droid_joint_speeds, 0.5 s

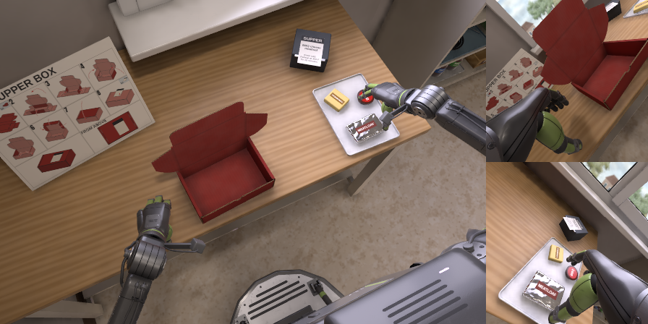R joints 33 73 -45 95 61 -46 22, 497 -435 895, 0 -1 -100, 100 2 0, 96, tips 15 -12 123, 24 106 124, 6 106 126, -10 40 66, -22 39 60. L joints 18 58 -29 126 41 -66 30, 432 239 918, 6 -1 -100, -95 31 -6, 73, tips 15 -3 124, 21 -90 125, 4 -91 125, -12 -91 122, -27 -91 109. Torso joints 463. Base. Camera 148 166 1885, 34 -17 -92, -42 -91 1

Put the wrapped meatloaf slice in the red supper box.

[-0.21, -0.20, -0.08, -0.21, -0.28, 0.28, 0.11, 0.11, 0.000, 0.016, 0.004, 0.000, -0.014, 0.002, 0.000, -0.018, 0.000, 0.000, 0.000, 0.000, 0.000, 0.000, 0.000, 0.00, 0.00, 0.00, 0.00, 0.00, 0.00, 0.00, 0.25, 0.000, 0.000, 0.000, 0.000, 0.000, 0.000, 0.000, 0.000, 0.000, 0.000, 0.000, 0.000, 0.000, 0.000, 0.000, 0.000, 0.000, 0.000, 0.000]
